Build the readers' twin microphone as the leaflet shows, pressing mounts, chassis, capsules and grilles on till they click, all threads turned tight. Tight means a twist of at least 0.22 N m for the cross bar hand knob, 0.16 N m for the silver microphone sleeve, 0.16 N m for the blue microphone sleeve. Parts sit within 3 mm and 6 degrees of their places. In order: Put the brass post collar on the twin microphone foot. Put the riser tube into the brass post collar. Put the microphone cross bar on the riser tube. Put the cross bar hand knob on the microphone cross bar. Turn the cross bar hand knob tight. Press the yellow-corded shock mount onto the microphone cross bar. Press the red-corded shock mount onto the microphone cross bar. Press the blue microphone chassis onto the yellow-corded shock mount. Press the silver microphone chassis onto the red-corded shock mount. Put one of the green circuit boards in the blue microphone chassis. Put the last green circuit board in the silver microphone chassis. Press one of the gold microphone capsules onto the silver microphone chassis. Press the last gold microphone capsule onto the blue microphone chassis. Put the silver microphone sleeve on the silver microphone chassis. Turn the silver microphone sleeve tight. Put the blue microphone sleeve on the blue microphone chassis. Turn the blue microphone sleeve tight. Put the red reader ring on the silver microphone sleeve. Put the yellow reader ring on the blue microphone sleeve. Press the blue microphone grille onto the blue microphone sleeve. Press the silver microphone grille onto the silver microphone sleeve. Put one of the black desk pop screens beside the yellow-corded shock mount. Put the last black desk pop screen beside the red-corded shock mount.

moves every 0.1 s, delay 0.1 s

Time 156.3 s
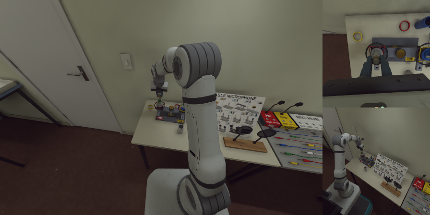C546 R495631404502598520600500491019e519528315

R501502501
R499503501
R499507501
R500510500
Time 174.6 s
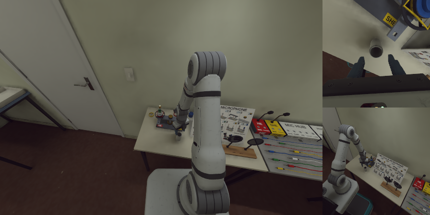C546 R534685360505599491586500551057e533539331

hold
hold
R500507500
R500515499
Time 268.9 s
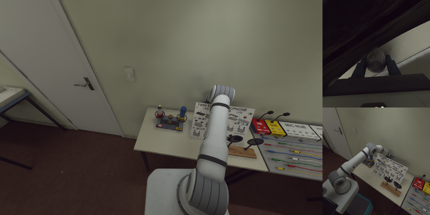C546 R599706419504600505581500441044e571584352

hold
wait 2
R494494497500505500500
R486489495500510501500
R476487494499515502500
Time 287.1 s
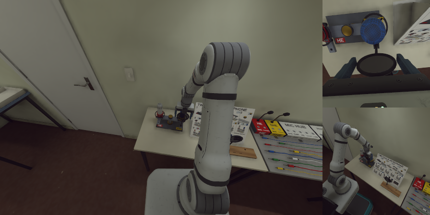C546 R538659378499600498598500481099e537529318

hold
R500489500
R500477500
R501468499
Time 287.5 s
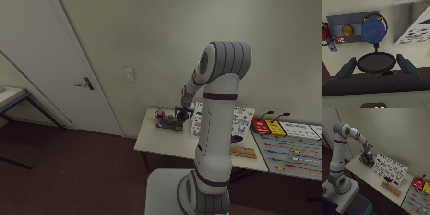C546 R538655378499600498598500481099e537527315

R503467498
R513468493500499500500
R526471487500499500503
R539476480
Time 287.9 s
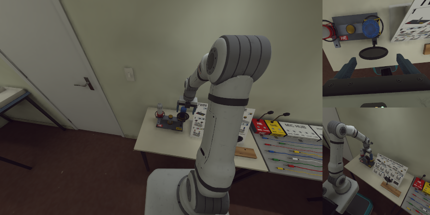C546 R543642375499600498598500482099e539521305

R547482478501500500504
R552491477
R554500476500499499500
R555509477
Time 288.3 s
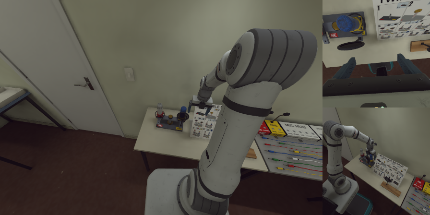C546 R563637366499600500598501482103e546518297

R554515478500499499504
R553519479
R553520479
R553520479
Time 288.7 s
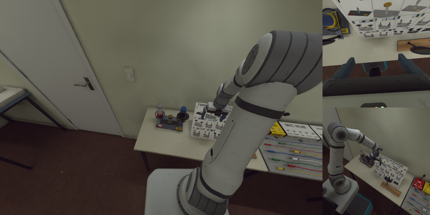C546 R585644358499600500599501483107e555520298

R553519480
R554517479
R554515478
R554514478500499499500
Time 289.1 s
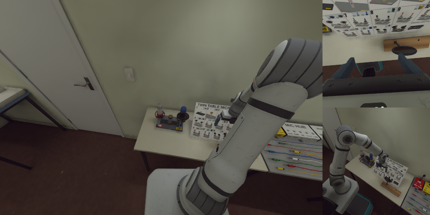C546 R607651349499600500599501483107e567524299

R552513478
R543511483
R530509488
R515506494
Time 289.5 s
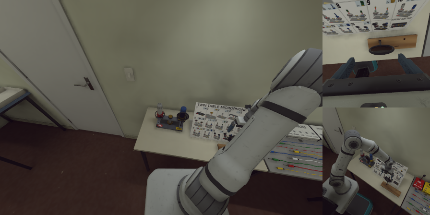C546 R624655342499600500599501484107e577528299

hold
R501500500
hold
hold
hold
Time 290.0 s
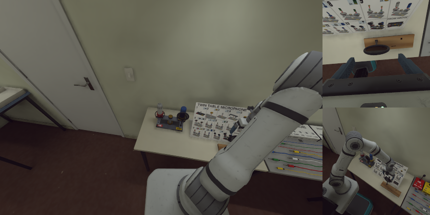C546 R626656341500600500599500484107e578529299

R500508500
R500516500
R501524500
R501527500
R500529500500499500500
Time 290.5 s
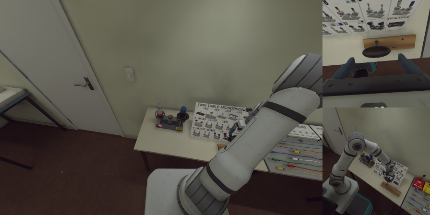C546 R626663341500600500599500484107e582533303

R500529501
R500525501
R500520500
R500511500
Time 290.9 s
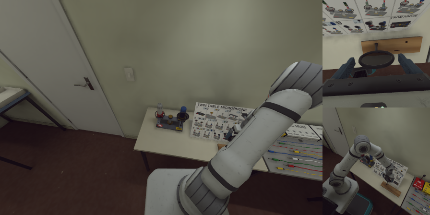C546 R626674342499600500599500485107e587538307

hold
hold
R500499500500500500479
hold
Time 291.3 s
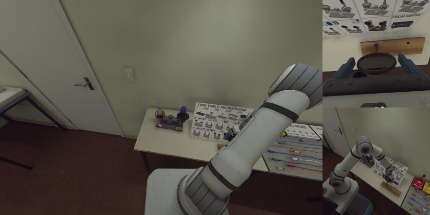C546 R626676342500600500599500485107e588539308

hold
hold
hold
hold
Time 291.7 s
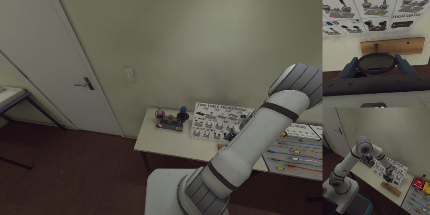C546 R626676342499600500599500485089e588539308

hold
R500500500500500500495
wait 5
R500493499
R499486500
R494484501
R486487504
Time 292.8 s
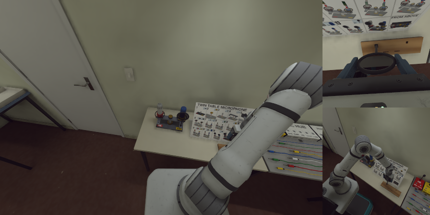C546 R625672342500600500599500485089e586536306

R471489509500501500500
R456490513
R446490516
R443491517
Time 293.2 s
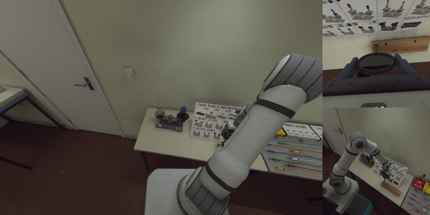C546 R610667346500600500599500484089e575531307

R442492517
R442492517
R442491516
R442491516
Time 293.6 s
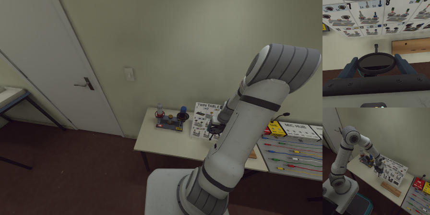C546 R586664353500600499599499484089e562527309

R442491516500501501500
R441492516
R441492515
R441491515
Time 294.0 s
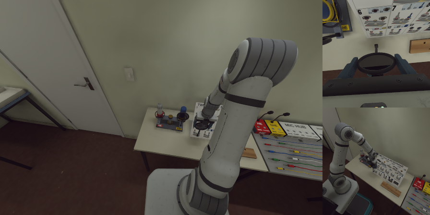C546 R562661359500600499599499483089e549524309

R442490515
R442490516501500501500
R442491517
R441491517
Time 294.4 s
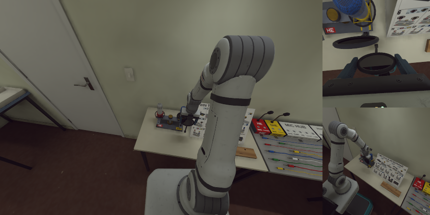C546 R539657365500600500599500483089e537523309

R442491518500501501500
R443491520
R444491523
R444491525
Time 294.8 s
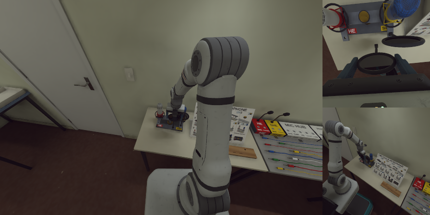C546 R515653373500600500598500482089e527525311

R446492527
R450493528
R460495525500501501500
R472496519
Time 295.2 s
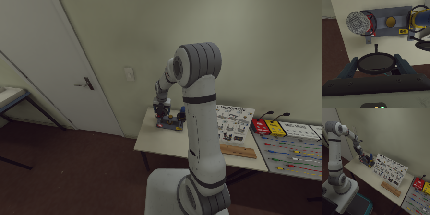C546 R495650383500600500598500482089e518530317

R486498511
R495499504
hold
hold
R500503500
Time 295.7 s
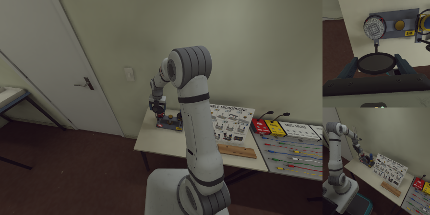C546 R491650386500600500598500481089e516531318

R501507501
R501510501499499500500
R501510501
R500507501
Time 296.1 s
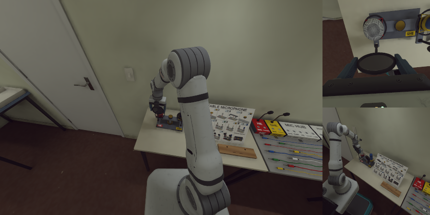C546 R491653386500600499598500482089e516533321

R500506500
R500506500
R500507500
R500508500
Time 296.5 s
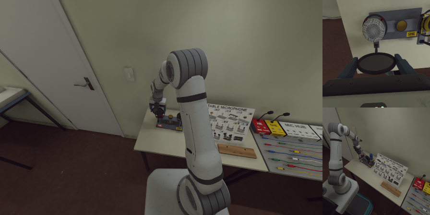C546 R491656387500600499598500482089e515534322

R500510500
R500507500
hold
hold
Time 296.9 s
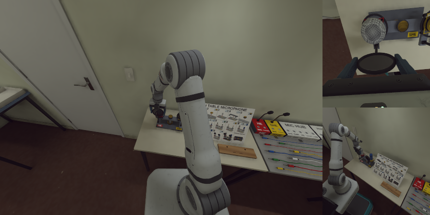C546 R491659387500600499598500482089e515535323

hold
R500501500499500500510
hold
R500501500500500500500
hold
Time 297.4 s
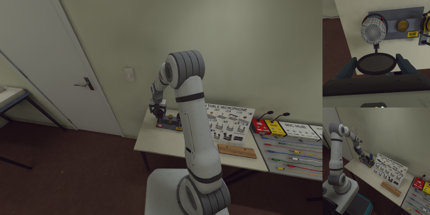C546 R491659387500600498598500482099e515536323

hold
hold
hold
R500498499
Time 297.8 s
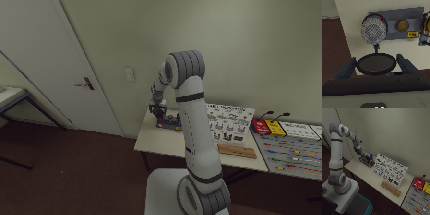C546 R491659387500600499598500482099e515536323

R500490499
R500479499
R500466498
R499458493500500500508
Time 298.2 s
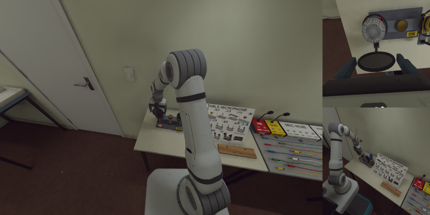C546 R491653386500600499598500482099e516532319

R497458482
R496464472500500500511
R496473472
R497481478
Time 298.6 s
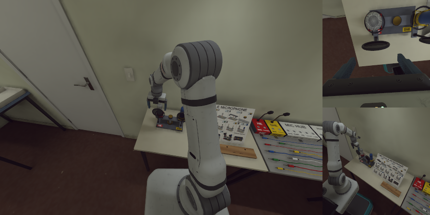C546 R490637379500600499598500482110e519524307

R498491488
hold
hold
hold
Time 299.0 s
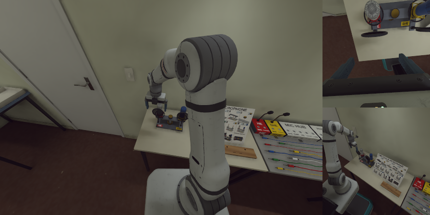C546 R490634374500600499598500482110e519522304

hold
hold
hold
hold
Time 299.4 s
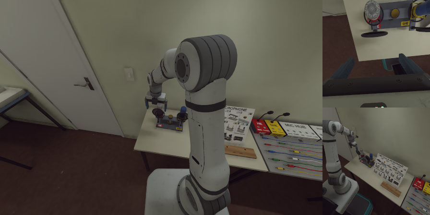C546 R490634374500600499598500482110e519522304

hold
hold
hold
hold
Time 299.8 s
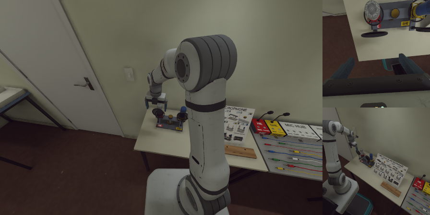C546 R490634374500600499598500482110e519522304

done
